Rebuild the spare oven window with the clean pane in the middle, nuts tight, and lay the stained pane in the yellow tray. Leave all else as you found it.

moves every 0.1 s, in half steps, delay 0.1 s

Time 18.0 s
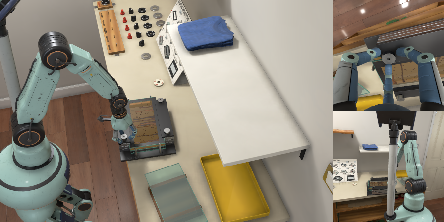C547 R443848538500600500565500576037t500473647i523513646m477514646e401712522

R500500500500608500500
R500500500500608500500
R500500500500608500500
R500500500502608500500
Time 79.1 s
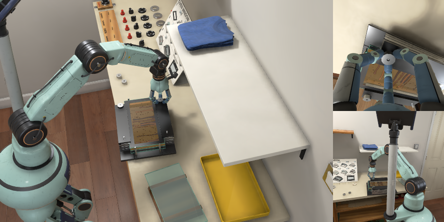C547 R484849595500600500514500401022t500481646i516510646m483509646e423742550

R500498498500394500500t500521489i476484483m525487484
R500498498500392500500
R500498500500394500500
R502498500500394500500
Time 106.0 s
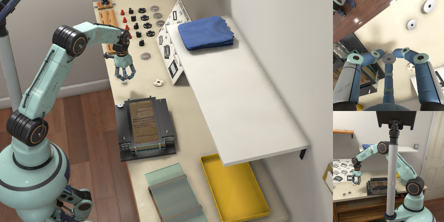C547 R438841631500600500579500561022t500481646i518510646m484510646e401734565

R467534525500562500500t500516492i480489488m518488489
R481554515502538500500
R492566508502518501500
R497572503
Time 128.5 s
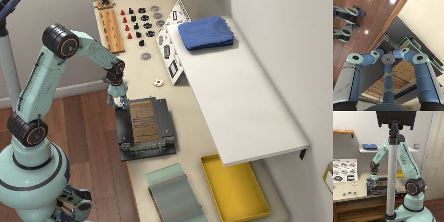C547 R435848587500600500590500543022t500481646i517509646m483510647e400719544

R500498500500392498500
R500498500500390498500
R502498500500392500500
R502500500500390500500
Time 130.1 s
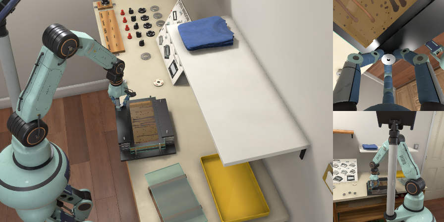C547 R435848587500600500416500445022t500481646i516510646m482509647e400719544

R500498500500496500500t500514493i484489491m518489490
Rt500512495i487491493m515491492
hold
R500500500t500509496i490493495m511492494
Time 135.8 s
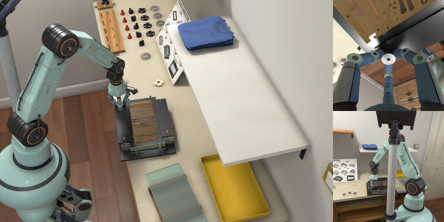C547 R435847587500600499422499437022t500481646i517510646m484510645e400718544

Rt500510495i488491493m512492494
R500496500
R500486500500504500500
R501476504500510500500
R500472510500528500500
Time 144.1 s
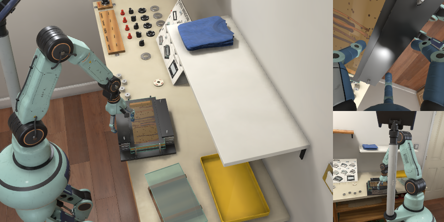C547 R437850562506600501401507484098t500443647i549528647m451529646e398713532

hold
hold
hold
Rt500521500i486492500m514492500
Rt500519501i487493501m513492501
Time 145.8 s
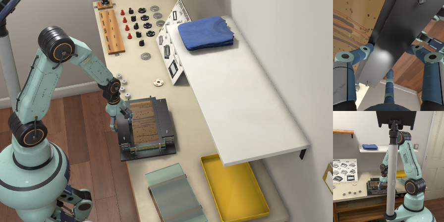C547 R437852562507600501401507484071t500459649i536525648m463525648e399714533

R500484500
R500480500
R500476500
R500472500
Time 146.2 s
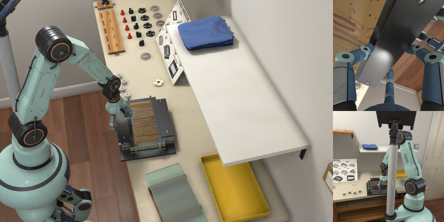C547 R437848562507600501401507484071t500459649i537525648m463526648e398712532

R500474500
R500484500
R500494500
hold
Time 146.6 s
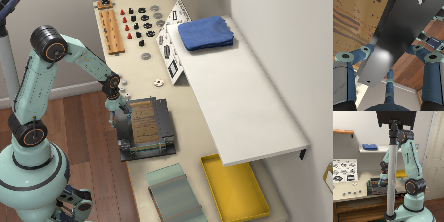C547 R437844562507600501401507484071t500459649i537525648m463526648e395710529

hold
R499488519500518500500
R499478539500540500500
R498480560500564500500
R496490575500580500500
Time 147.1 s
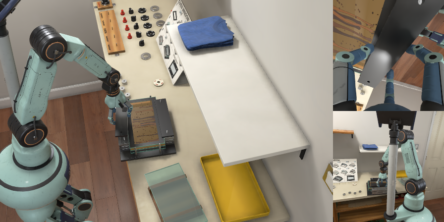C547 R437842566507600500400507499071t500459649i537525648m463526648e394710530

R496496585500590500500
R498498593500598500500
R498498593502600500500
R496498594502602500500
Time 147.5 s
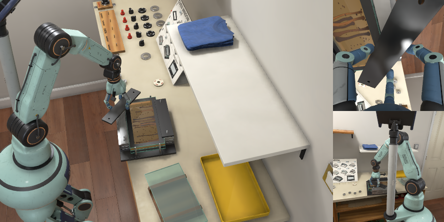C547 R436840581506600496415507552071t500459649i537525648m463526648e396714540

R496500592502600501500
R498500591502600501500
R498500591502598500500
R498500591502598500500
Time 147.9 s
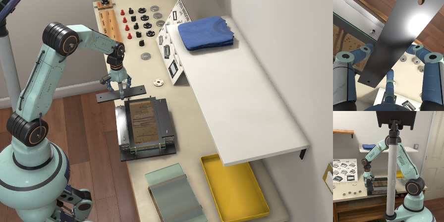C547 R436840604501600493485507599071t500459649i537525648m463526648e399722553

R498500593502600500500
R498498591502598500500
R497500589502598501500
R497502587502596501500
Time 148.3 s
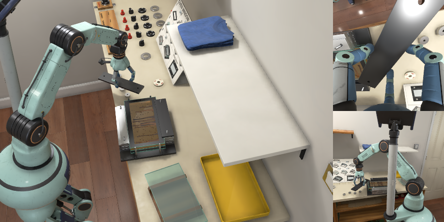C547 R435840625496600494556507583071t500459649i537525648m463526648e400732564

R498514575502584500500
R498526558500566500500
R499544539500544500500
R501560520502522500500
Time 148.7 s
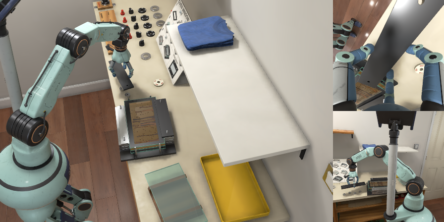C547 R434843641493600497594508534071t500459649i537526648m463526648e402744574

R502566508
R500564500502502500500
R500554498
R500542500
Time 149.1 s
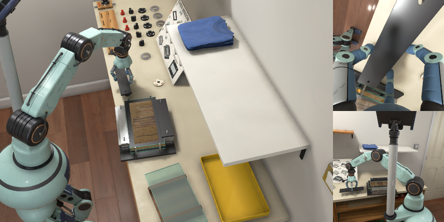C547 R434857644493600498597507524071t500459649i537525648m463526648e403752578

R502526500
R502514500
R500506498
hold
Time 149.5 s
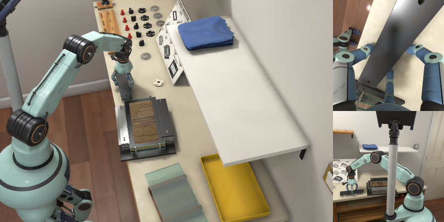C547 R435864644493600499597507524071t500459649i537525648m463526648e404756579

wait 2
Rt500510499i498495500m502495500
Rt500499500i500500501m500500501
Rt500498500i502501500m498501500
R500500500t500496499i504501499m496501499
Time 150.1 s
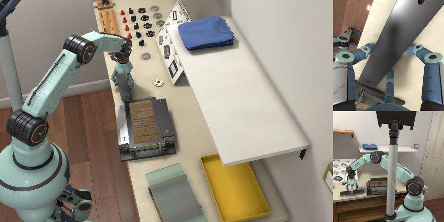C547 R434864644493600499597507524073t500458650i537526648m463527648e404756579

Rt500487498i510503499m490503499
Rt500486497i512503498m487503498
Rt500493498i508501499m492501499
Rt500500499i500498499m499498499
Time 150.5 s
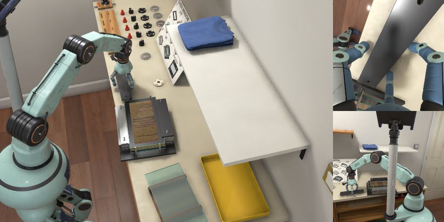C547 R434864644493600499597507524092t500446648i545529648m455529647e404756579

Rt500503500i497497500m504496500
hold
Rt500502500m502498500
hold
hold
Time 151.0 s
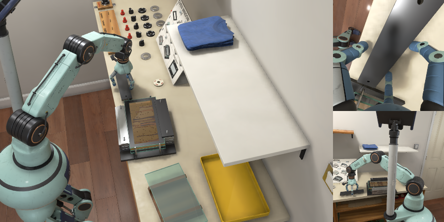C547 R434864644493600499597507524089t500448647i545527647m454527647e404756579

Rm501498500
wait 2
R500472500t500495500i504502500m497501500
R500442500m496502500
R500424498
R504422493
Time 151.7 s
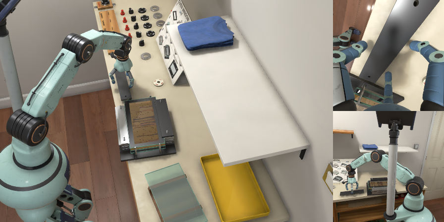C547 R434858644493600499597507524094t500444647i548528647m453527647e404752578

R517432479
R531446459498502500500
R546466437498504500500
R561482421
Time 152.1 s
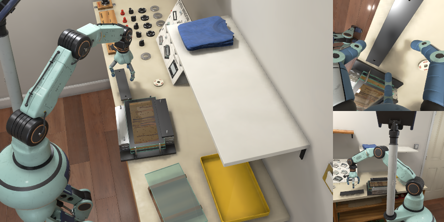C547 R438844639493600499597507524098t500443647i549529647m451528647e403743572

R570492408500504500500
R575496403
R574498401500504500500
R573498404
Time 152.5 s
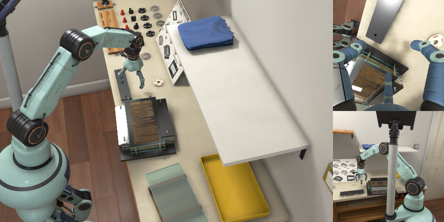C547 R453841620493600499597507521098t500443647i549529647m451528647e409737561

R572496402498502499500
R574496401498504499500
R572498402
R570498406498502500500
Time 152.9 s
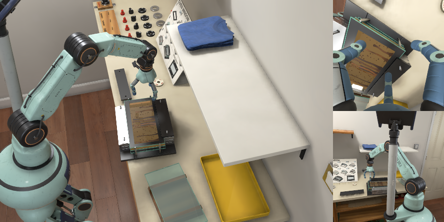C547 R467840601493600499598507519098t500443647i549529647m451528647e416734550

R564498418498504500500
R553498431
R535498452
R520500472
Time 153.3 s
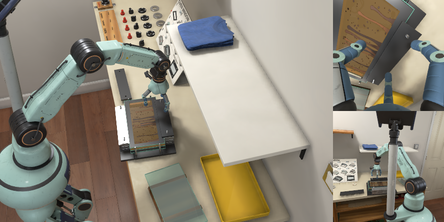C547 R483840580493600499598508517098t500443647i549529647m451528647e422735542

R509500487
hold
hold
hold
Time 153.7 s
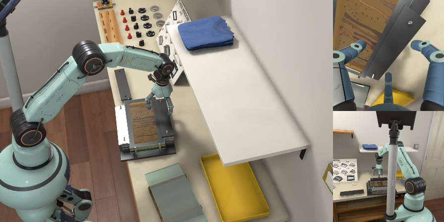C547 R485840576493600499598507517098t500443647i549529647m451528647e423735540

R508512492
R518526481500502500500
R521534476
R519534479
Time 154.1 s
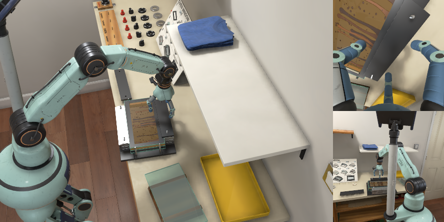C547 R488843574493600499598508516098t500443647i549529647m451528647e425737540

R511534487
R504530493
R501526498
R502518500
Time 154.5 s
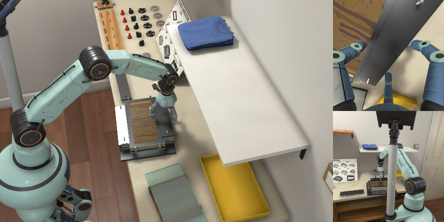C547 R490850571493600499598508516098t500443647i549529647m451528647e428741539

hold
R500502500
hold
hold
Rt500521500i485491500m514492500
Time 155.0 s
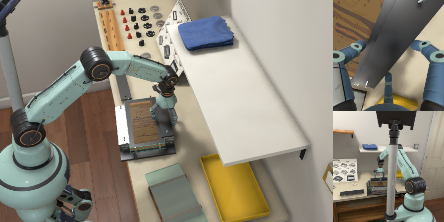C547 R490852571493600499598507516098t500443647i549529647m451528647e429742540

Rt500519501i486492500m513493500
Rt500518500i487492500m512493500
Rt500517500i488492500m511493500
Rt500519498i489490499m510492500
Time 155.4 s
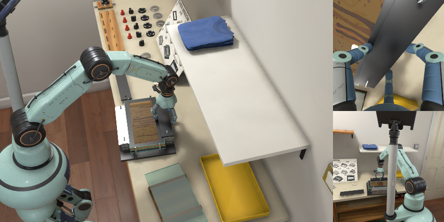C547 R490852571493600499598507516074t500456648i538524647m461524647e429742540

Rt500521497i491490499m508492500
Ri495490499m505491500
Rm503491500
Ri496489499
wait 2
R500500500
R500496498
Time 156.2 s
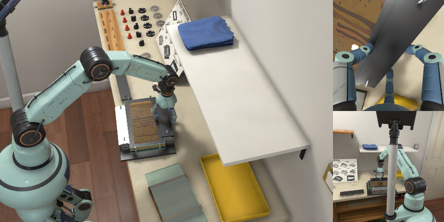C547 R490852571493600499598507516071t500458649i536525648m463525648e429742540

R500490498
R500484500
R500478500
R500476500
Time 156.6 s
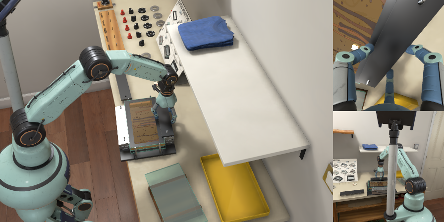C547 R490850571493600499598507516071t500459649i536525648m463526649e428741539

R500472500
R500474500
R500484500
R500494500
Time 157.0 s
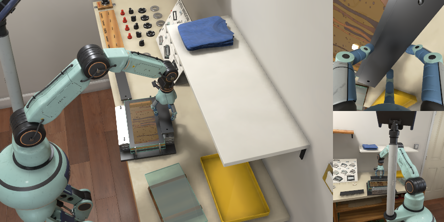C547 R490845571493600499599507516071t500459649i536525648m463526649e427738538

hold
hold
R482494525
R461490551500498500500
R447490569
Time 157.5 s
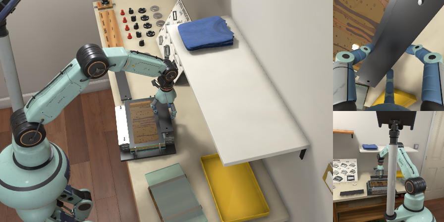C547 R489844573493600499598507516071t500459649i536526648m463526649e426738539

R440492581500496500500
R437494586
R435496588500498500500
R435496586500498500500
